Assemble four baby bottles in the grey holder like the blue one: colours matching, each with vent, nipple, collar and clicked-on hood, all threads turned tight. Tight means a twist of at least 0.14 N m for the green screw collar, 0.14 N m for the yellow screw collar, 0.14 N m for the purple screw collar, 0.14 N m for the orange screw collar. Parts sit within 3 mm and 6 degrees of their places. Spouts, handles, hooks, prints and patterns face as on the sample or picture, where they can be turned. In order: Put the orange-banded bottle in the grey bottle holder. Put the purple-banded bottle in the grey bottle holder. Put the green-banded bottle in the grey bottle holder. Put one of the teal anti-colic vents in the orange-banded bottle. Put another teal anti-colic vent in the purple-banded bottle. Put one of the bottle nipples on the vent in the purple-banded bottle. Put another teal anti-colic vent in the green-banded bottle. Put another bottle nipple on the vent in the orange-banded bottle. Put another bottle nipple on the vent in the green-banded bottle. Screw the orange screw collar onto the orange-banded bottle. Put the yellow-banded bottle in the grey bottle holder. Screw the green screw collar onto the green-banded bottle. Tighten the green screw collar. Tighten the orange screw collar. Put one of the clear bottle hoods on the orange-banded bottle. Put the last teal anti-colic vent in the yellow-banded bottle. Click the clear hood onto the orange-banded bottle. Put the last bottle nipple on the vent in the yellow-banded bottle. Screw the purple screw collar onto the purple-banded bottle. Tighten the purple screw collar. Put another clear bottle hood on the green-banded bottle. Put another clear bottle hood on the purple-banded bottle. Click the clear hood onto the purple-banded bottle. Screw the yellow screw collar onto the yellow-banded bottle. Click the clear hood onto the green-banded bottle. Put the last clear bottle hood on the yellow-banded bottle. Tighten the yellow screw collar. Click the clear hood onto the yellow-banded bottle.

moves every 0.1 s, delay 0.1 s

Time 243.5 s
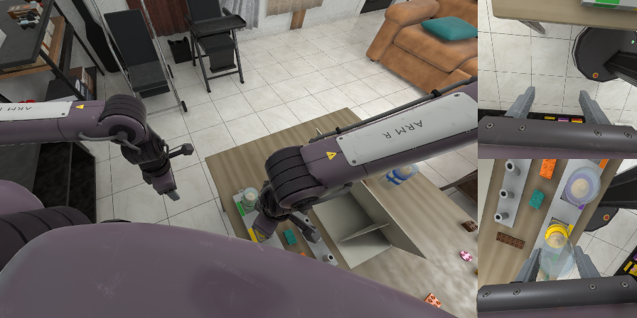C558 R523636279500600500440500420053e585528288 L450635307500600500540500408072e384544286 E514557

hold
hold
L500500499
hold
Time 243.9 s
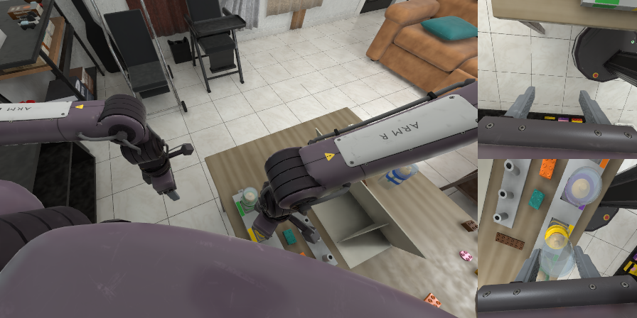C558 R523636279500600500440500420053e585528288 L450635307500600500540500408072e384544286 E514557

R502500499
hold
hold
hold
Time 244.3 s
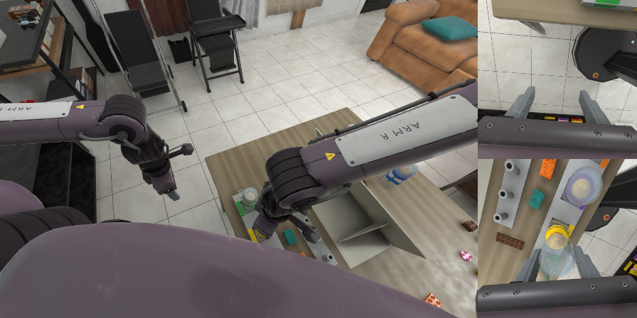C558 R523637280500600500440500420053e585528288 L450635307500600500540500408072e384544286 E514557

R501505499500500500496
R502511499500500501509
R502518499e498510504
R502522498
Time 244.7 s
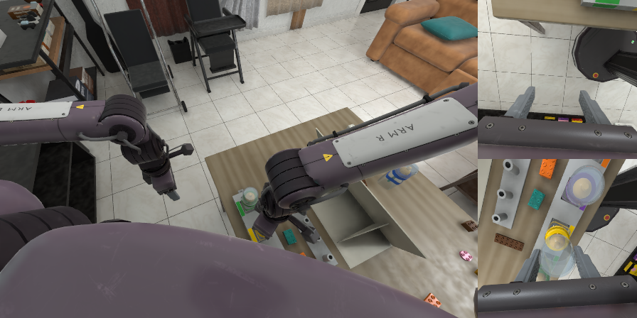C558 R523640280499600500440500420053e585531289 L450635307500600500540500408072e384544286 E514557

R501518499501500500500
R501512499
R500509498500500500509
R500507498
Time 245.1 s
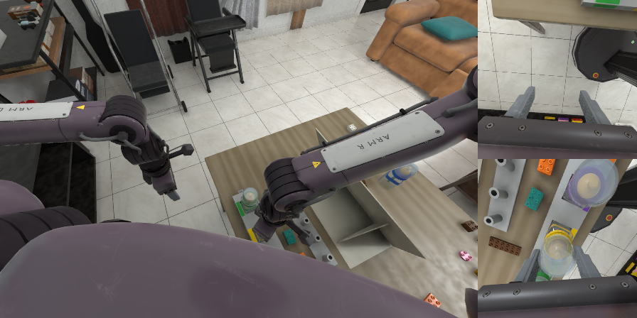C558 R524648279500600501440500420054e583536291 L450636307500600500540500408072e384544286 E514557

R501506499500500500509
R501504499
hold
R500500499501500500509
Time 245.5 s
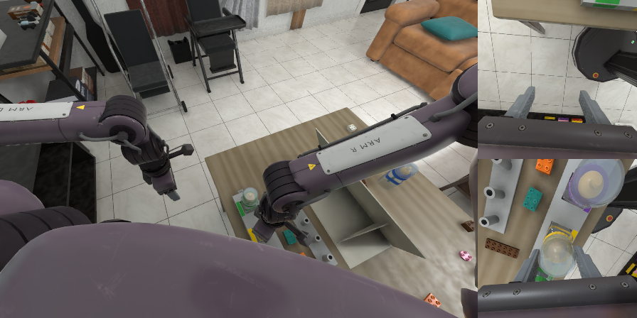C558 R524650279500600500440500420055e582537291 L450636307500600500540500408072e384544286 E514557

hold
hold
R501500499500500500531
hold
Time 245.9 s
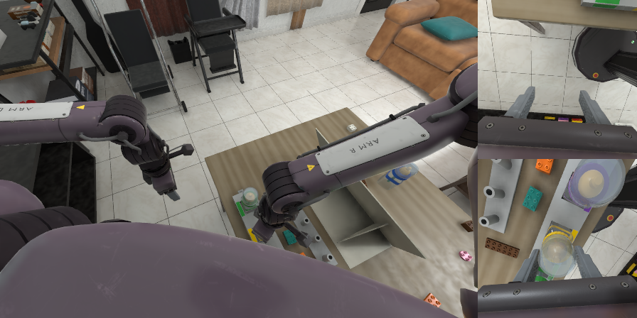C558 R523650279500600501440501420062e582538291 L450636307500600500540500408072e384544286 E514557

R501499499
hold
R501500499
R501505499
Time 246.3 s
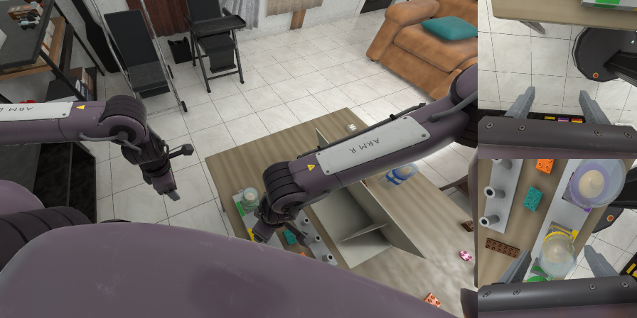C558 R524650279500600501440501420086e582538291 L450636307500600500540500408072e384544286 E514557

R500512499499500500500
R500521499
R501528498e491519505
R500526498
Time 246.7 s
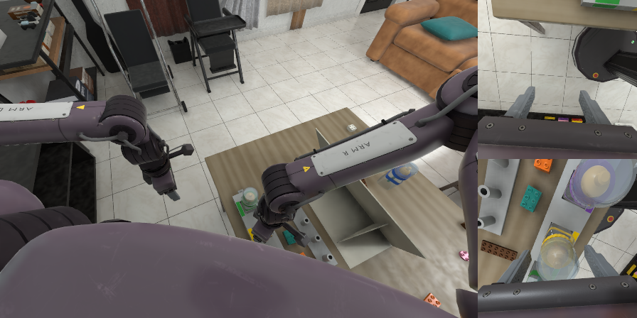C558 R523658280500600500440500420086e580544293 L450636307500600500540500408072e384544286 E514557

R500519499
R501513499
R501510499
R501511499
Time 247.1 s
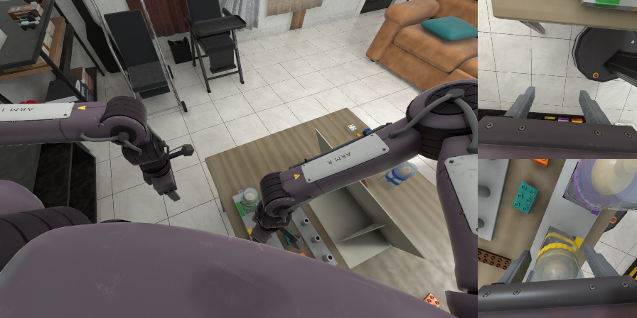C558 R523665280500600500440500420086e579548294 L450636307500600500540500408072e384544286 E514557

R501514499
hold
hold
hold
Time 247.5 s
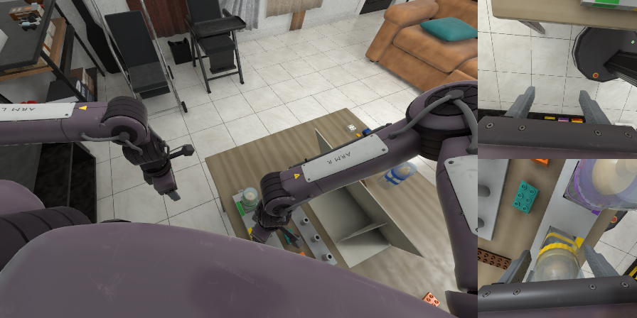C558 R523665281500600500440500420086e579548294 L450637308500600500540500408072e384544287 E514557

hold
R501506498
R501497498
R501478499e502482498
R501456498
R500446497
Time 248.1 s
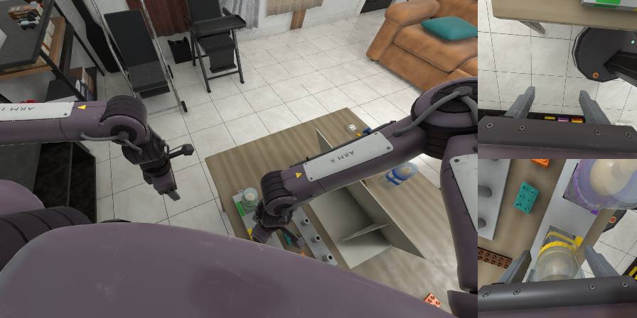C558 R523658279500600500440500420086e581540292 L450636307500600500540500408072e384544285 E514557

R501444498
R501446499e512461484
R501451499
R501463499
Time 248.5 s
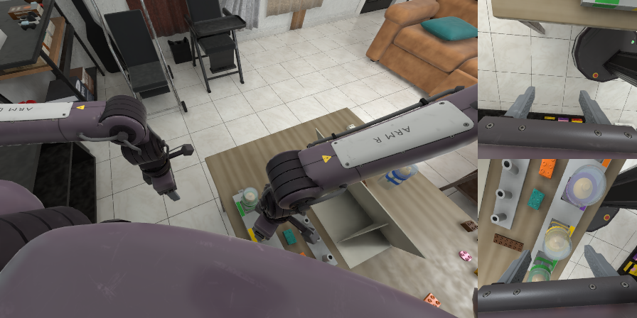C558 R523634280500600500440500420086e587524286 L450635307500600500540500408072e384544286 E514557

R500476499
R501489498
hold
hold
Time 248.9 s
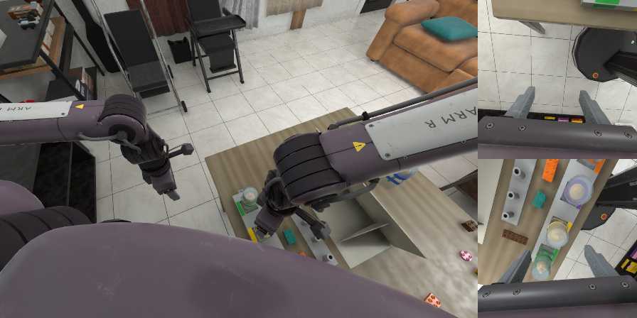C558 R523625279500600500440500420086e588521283 L450635307500600500540500408072e384544286 E514557

hold
hold
hold
hold
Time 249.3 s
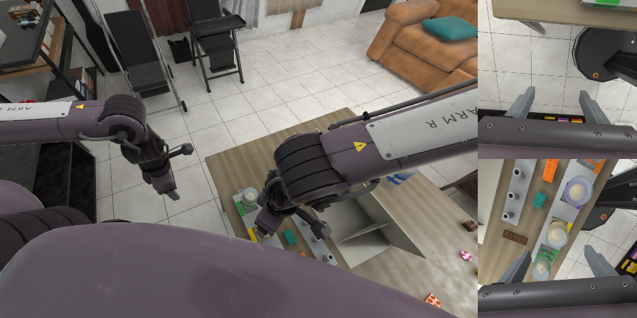C558 R523625279500600500440500420086e588521283 L450635307500600500540500408072e384544286 E514557

hold
hold
hold
hold
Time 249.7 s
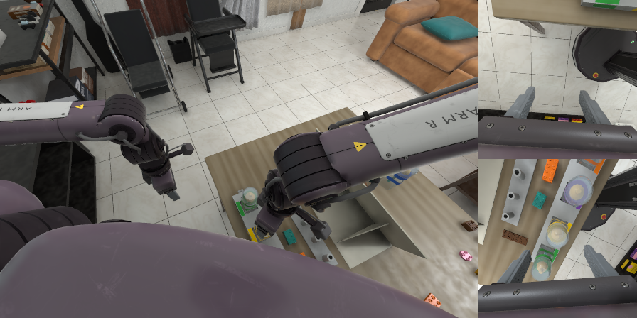C558 R523625279500600500440500420086e588521283 L450635307500600500540500408072e384544286 E514557

done
